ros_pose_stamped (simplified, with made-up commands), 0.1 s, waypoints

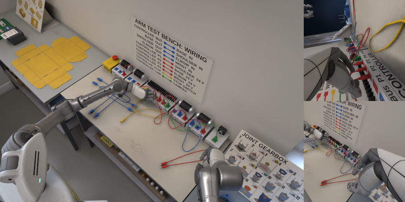R 564 -330 1123, -12 32 -94, 93 37 0, 12, tips 15 31 134, 17 71 135, 7 47 80, -11 43 71. L 830 190 895, 86 -21 -47, 19 98 -9, 12, tips 17 -31 122, 18 -73 123, 7 -47 80, -11 -43 71. Base. Camera 132 -455 2058, 44 42 -79, 69 -73 0
right_pose: {position: {x: 0.5636, y: -0.3302, z: 1.1228}, orientation: {x: -0.554, y: -0.814, z: -0.099, w: 0.144}}
right_gripper: {position: 0.0120}
right_thumb: {thumb_x: 0.0153, thumb_y: 0.0306, thumb_z: 0.1340}
right_index: {index_x: 0.0167, index_y: 0.0705, index_z: 0.1350}
right_middle: {middle_x: 0.0068, middle_y: 0.0470, middle_z: 0.0803}
right_ring: {ring_x: -0.0107, ring_y: 0.0435, ring_z: 0.0713}
left_pose: {position: {x: 0.8301, y: 0.1900, z: 0.8949}, orientation: {x: 0.060, y: 0.854, z: -0.088, w: 0.509}}
left_gripper: {position: 0.0123}
left_thumb: {thumb_x: 0.0165, thumb_y: -0.0314, thumb_z: 0.1221}
left_index: {index_x: 0.0175, index_y: -0.0725, index_z: 0.1235}
left_middle: {middle_x: 0.0069, middle_y: -0.0473, middle_z: 0.0799}
left_ring: {ring_x: -0.0106, ring_y: -0.0432, ring_z: 0.0715}
base: {forward: 0.0000, left: 0.0000, turn_left: 0.000}

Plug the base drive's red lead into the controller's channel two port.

right_pose: {position: {x: 0.5642, y: -0.3304, z: 1.1224}, orientation: {x: -0.554, y: -0.814, z: -0.098, w: 0.143}}
right_gripper: {position: 0.0125}
right_thumb: {thumb_x: 0.0150, thumb_y: 0.0294, thumb_z: 0.1342}
right_index: {index_x: 0.0161, index_y: 0.0719, index_z: 0.1351}
right_middle: {middle_x: 0.0067, middle_y: 0.0478, middle_z: 0.0808}
right_ring: {ring_x: -0.0107, ring_y: 0.0428, ring_z: 0.0709}
left_pose: {position: {x: 0.8155, y: 0.1927, z: 0.9125}, orientation: {x: 0.029, y: 0.865, z: -0.071, w: 0.495}}
left_gripper: {position: 0.0113}
left_thumb: {thumb_x: 0.0169, thumb_y: -0.0313, thumb_z: 0.1218}
left_index: {index_x: 0.0165, index_y: -0.0705, index_z: 0.1235}
left_middle: {middle_x: 0.0069, middle_y: -0.0474, middle_z: 0.0800}
left_ring: {ring_x: -0.0106, ring_y: -0.0432, ring_z: 0.0716}
base: {forward: -0.0007, left: -0.0006, turn_left: 0.000}
